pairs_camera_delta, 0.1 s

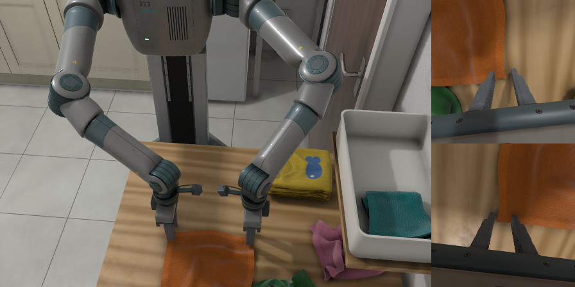R -131 262 1329, 1 68 73, -9 73 -68, 36. L 104 274 1319, 1 69 73, 8 -72 68, 36. Base. Camera 1184, -1 -68 -74

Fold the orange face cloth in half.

R: position x=+0 y=-2 z=-1 rotation rx=+0.6 ry=+0.0 rz=+0.0 | L: position x=+0 y=-2 z=-2 rotation rx=+0.7 ry=-0.1 rz=+0.3 | base forward=+0 left=+0 turn_left=+0.0
